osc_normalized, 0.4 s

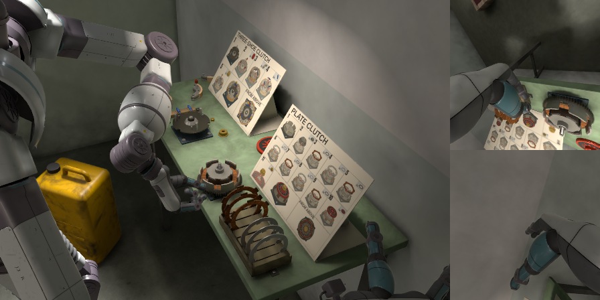R 700 -599 1232, 66 74 11, 74 -62 -24, 119, tips 21 -14 152, 30 130 154, 6 130 155. L 457 -39 926, 90 25 -35, 9 68 73, 0, tips 22 -44 153, 25 -72 155, 9 -54 92. Camera 264 -1004 1827, 21 77 -61, 96 -26 0

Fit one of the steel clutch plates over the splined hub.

[0.000, 0.000, 0.000, 0.000, 0.000, 0.000, -1.00, 0.000, 0.000, 0.000, 0.000, 0.000, 0.000, 0.000, 0.000, 0.000, 0.048, -0.296, 0.031, -0.431, -0.010, 0.119, 1.00, 0.000, 0.000, 0.000, 0.000, 0.000, 0.000, 0.000, 0.000, 0.000]
